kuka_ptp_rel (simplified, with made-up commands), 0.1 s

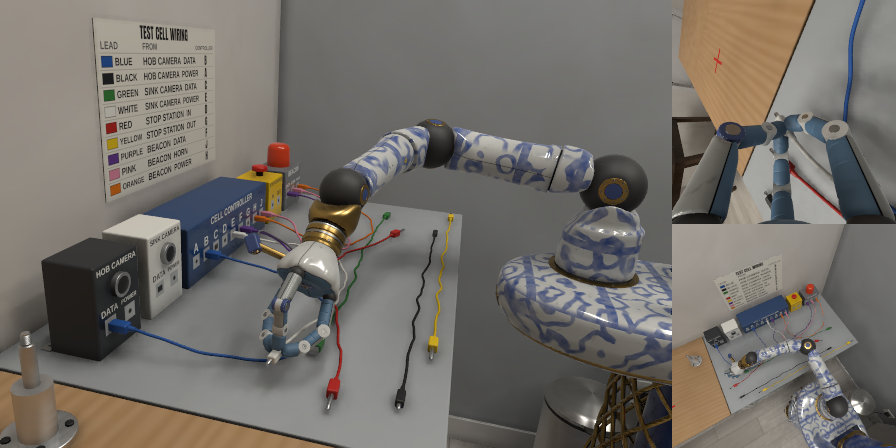R joints 9 83 82 89 101 -34 -5, 520 475 57, 11 74 -67, -10 -66 -75, 2, tips 0 -5 140, 11 2 142, -11 2 142. Torso joints 525. Base. Camera 313 1050 433, 23 -92 -32, -96 -26 7

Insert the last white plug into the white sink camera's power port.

PTP_REL {A1 0.01, A2 -0.07, A3 0.06, A4 0.00, A5 0.08, A6 -0.07, A7 -0.01}
GRIP(16.7)
SET_middle({middle_x 0.0, middle_y 1.0, middle_z 0.0})
